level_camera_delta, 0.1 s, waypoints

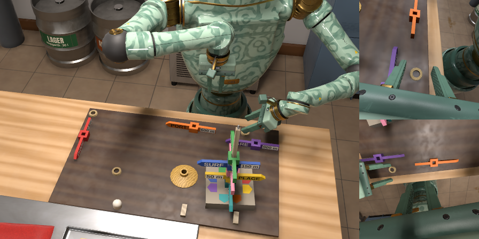R 110 882 948, 0 100 1, -100 0 5, 24. L 233 1045 936, -67 71 21, 31 0 95, 52. Base. Camera 1890, 0 74 68, 100 1 0

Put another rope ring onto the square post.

R500500500500500499500 L500521501500500500500 B500500500
